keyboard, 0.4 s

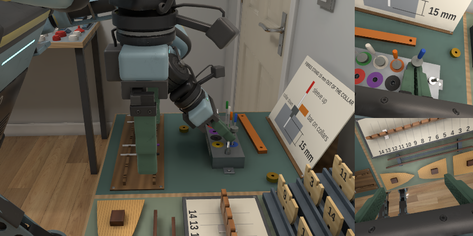R -34 218 389, 0 100 0, 2 0 -100, 110. L 120 410 735, 68 73 3, 4 0 -100, 3. Base. Camera 1303, 0 44 90, 100 0 0

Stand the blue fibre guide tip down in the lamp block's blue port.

L> f4 x2
